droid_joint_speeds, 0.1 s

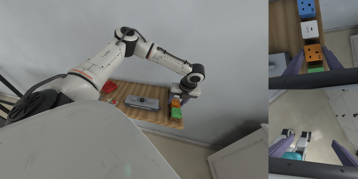R joints -15 130 41 130 -47 80 -124, 295 -229 229, 0 0 -100, 0 -100 0, 128. L joints 108 33 -121 91 89 -71 96, 553 230 50, 20 17 -97, 64 -77 0, 62. Torso joints 363. Base. Head 55 40. Camera 119 69 481, 44 63 -64, 82 -58 0

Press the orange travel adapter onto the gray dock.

[0.00, 0.00, 0.00, 0.00, 0.00, 0.00, 0.00, 0.00, 0.00, 0.00, 0.00, 0.00, 0.00, -0.01, 0.01, 0.69, 0.000, 0.000, 0.000, 0.00, 0.00, 0.00]
